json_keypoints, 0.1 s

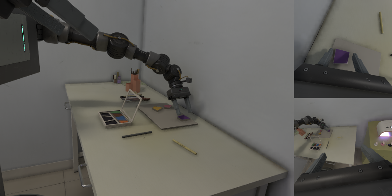R 502 -362 417, 57 60 -56, 73 -69 -1, 110. L 784 291 51, 34 -48 -81, -82 -57 -1, 61. Camera 652 -715 420, -5 95 -30, 100 7 6
{"right": {"points": [433.8, -434.6, 484.2, 454.6, -317.5, 417.2, 548.9, -407.0, 416.3]}, "left": {"points": [742.8, 349.1, 147.9, 750.4, 268.2, 50.9, 816.8, 313.8, 51.5]}}

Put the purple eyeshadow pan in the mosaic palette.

{"right": {"points": [433.7, -434.6, 484.1, 454.8, -317.6, 417.2, 548.9, -407.3, 416.2]}, "left": {"points": [744.1, 349.7, 138.1, 751.0, 268.4, 41.4, 817.5, 314.0, 41.4]}}
